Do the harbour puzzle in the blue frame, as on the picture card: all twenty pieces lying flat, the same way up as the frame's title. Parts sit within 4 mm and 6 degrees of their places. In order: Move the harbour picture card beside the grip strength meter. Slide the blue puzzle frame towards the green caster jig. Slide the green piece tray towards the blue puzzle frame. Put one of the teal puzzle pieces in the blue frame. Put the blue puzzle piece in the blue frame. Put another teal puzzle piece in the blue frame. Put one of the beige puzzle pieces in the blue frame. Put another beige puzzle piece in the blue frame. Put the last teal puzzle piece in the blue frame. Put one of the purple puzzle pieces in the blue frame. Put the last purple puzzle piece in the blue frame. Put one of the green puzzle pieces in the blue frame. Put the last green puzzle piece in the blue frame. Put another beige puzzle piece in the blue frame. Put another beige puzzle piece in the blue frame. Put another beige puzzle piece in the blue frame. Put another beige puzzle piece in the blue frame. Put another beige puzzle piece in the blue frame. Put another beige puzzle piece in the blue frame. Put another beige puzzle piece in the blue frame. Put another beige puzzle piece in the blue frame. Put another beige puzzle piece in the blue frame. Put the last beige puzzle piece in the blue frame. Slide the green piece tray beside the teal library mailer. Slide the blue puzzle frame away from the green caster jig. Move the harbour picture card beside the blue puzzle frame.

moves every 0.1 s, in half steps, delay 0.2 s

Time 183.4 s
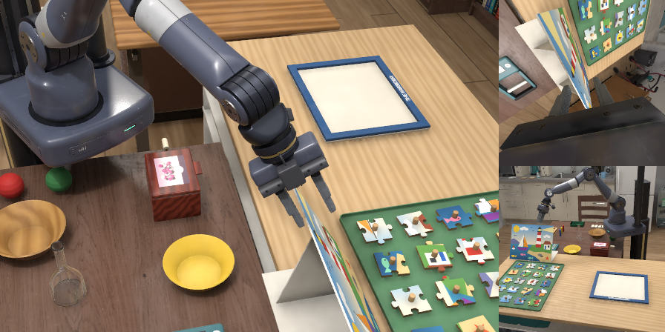C542 R533686430548586481587455519045e448607498

R502502617504498509500
R504504621504498509500
R504506617504500509500
R502510617504500509500
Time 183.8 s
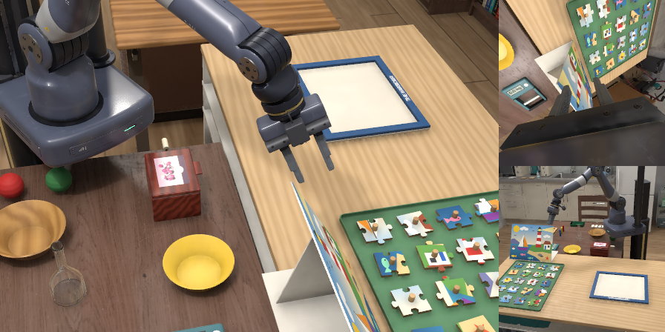C542 R535686457542589484590461519045e447599511

R503510619504498509500
R503512619504498509500
R503514619504498509500
R503516619504498509500
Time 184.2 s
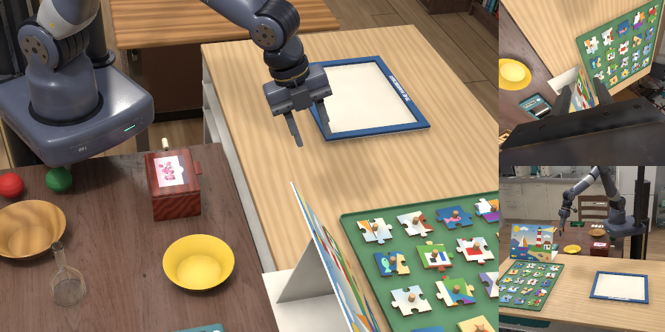C542 R537688486535593486593468518045e447595525

R503518619505498511500
R504518617504498509500
R504522617504498509500
R502524617504498509500
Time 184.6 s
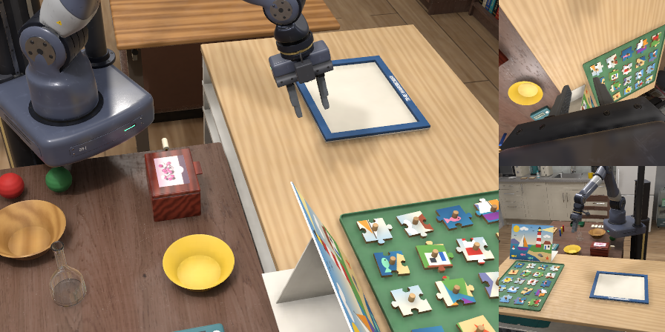C542 R538692512528595489595474518045e449595534

R504526617504498509500
R505526618504498509500
R502530617504498509500
R502530617504498509500
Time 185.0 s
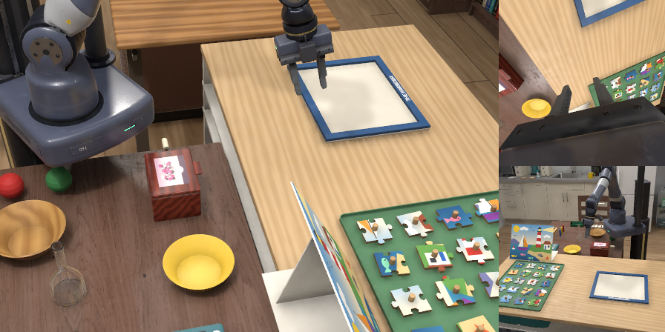C542 R540697535522597491596480519045e453597541

R504532617504498509500
R504534617504496509500
R504538617504496509500
R504540617504498509500
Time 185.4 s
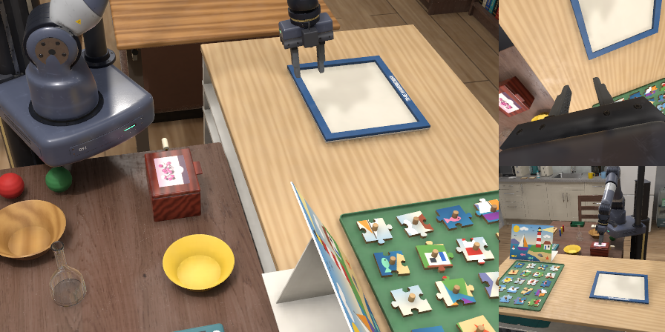C542 R541704562515599494597487520045e461603552

R504544617506498508500
R504546617506496508500
R504552617503496507500
R504558612503498507500
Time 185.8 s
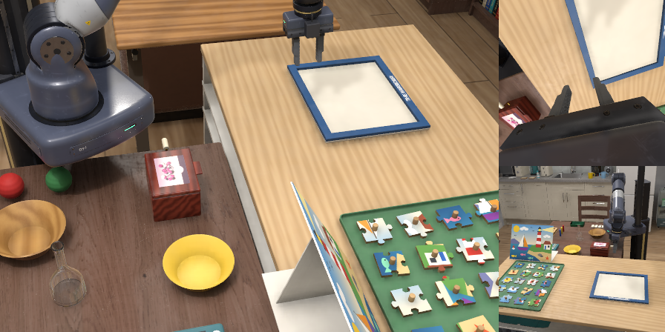C542 R543715591507600497597494522045e470617568

R503560595503498507500
R502558573504498505500
R500550548503498503500
R500538529
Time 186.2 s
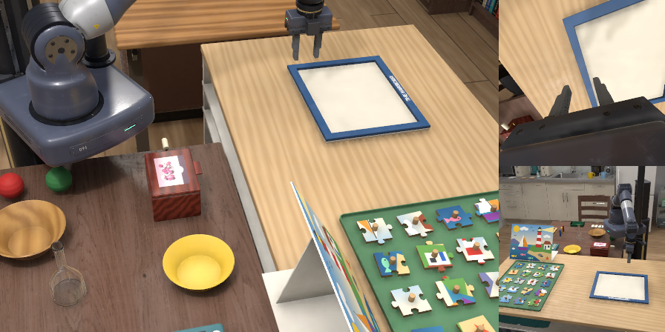C542 R545728614501600499597499524045e476634580

R499520513
hold
hold
hold
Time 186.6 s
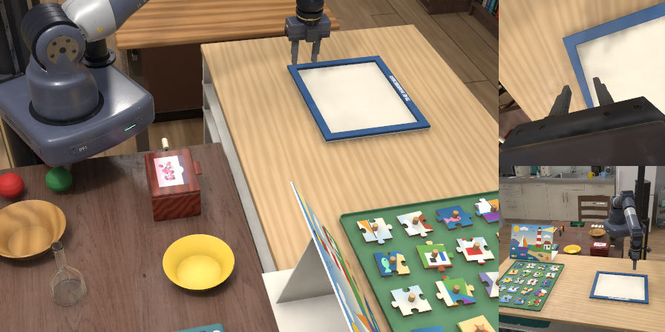C542 R545735620500600499597500524045e478639583

R497518497
R492538497
R488546497
R490542498
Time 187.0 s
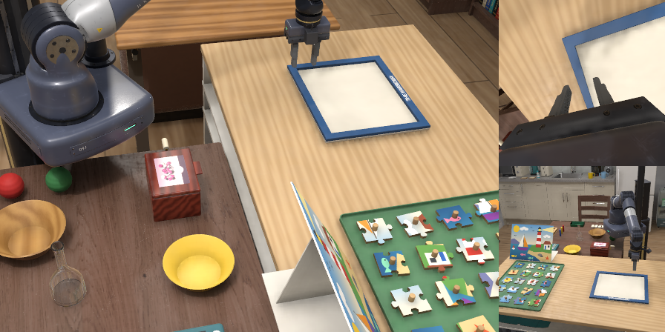C542 R544739619500600500597500524045e478641583

R493536499
R497532497
R499524498
R499516498
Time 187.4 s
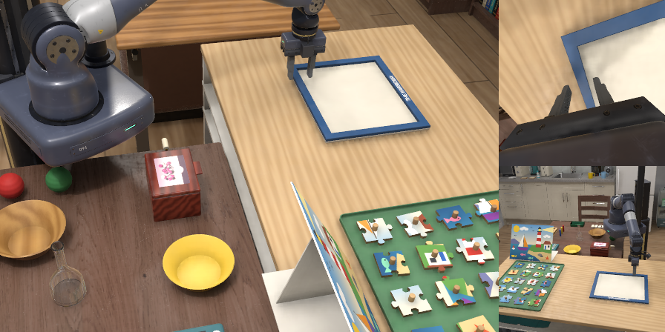C542 R543747619500600500597500524045e479644584

R497512499
R497506499
hold
hold
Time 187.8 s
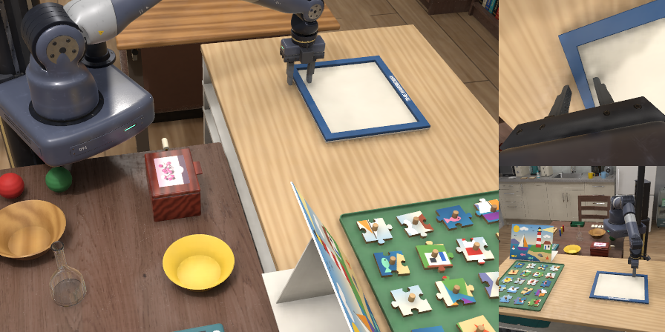C542 R543751619500600500597500524045e480646584

R499498498500500500460
R499500498500500500460
R499500498500500500460
hold
hold
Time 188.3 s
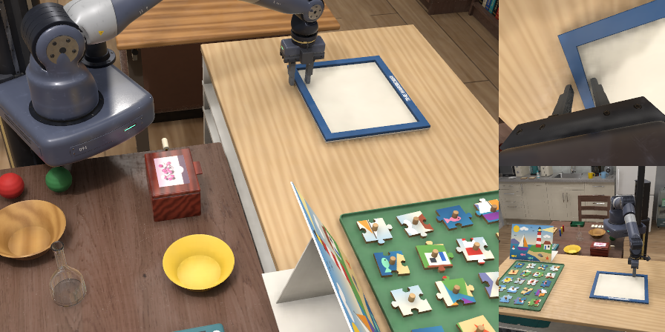C542 R543751619500600500597500524027e480647584

hold
R496498500
R487498501
R477498504
R466498507
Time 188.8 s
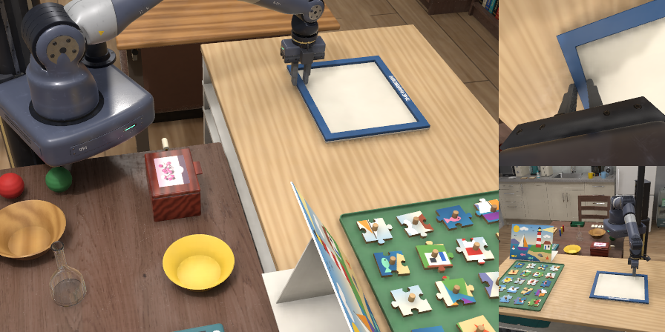C542 R543751619500600500597500524022e480647584

R455498512
R443498515
R434498514
R430498516
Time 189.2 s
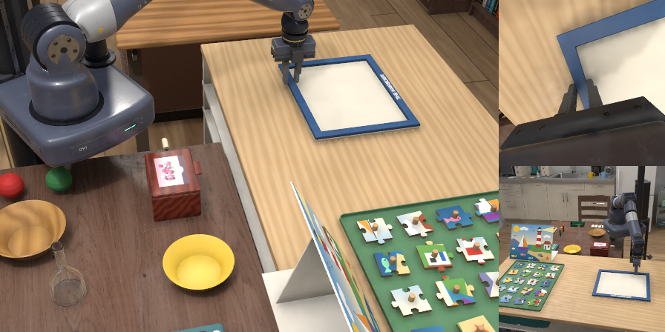C542 R535751621501600500597499524022e477642586

R430498516
R432498515
R434498514
R432498515
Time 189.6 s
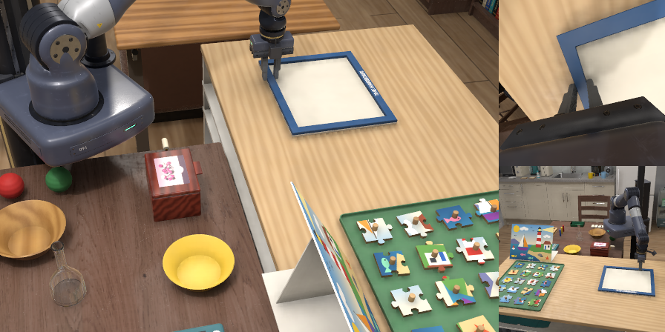C542 R520751625502600500597498524022e469633590

R431498513
R432498515
R432498515
R434498514
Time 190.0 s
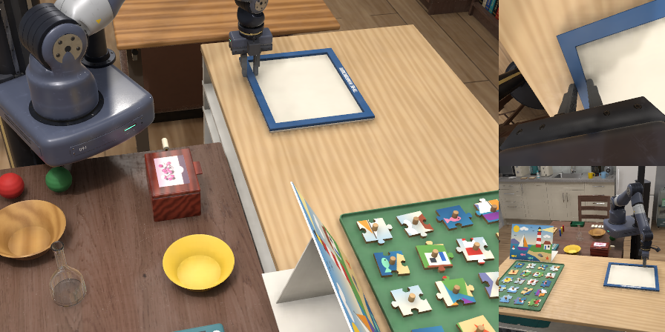C542 R507751629502600500597498524022e465628592

R434498514
R442498513
R451498509
R463498506
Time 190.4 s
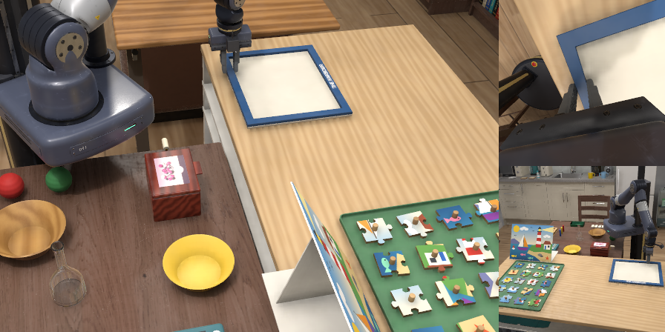C542 R493751632502600500597498524022e458624596

R476498504
R486498502
hold
hold
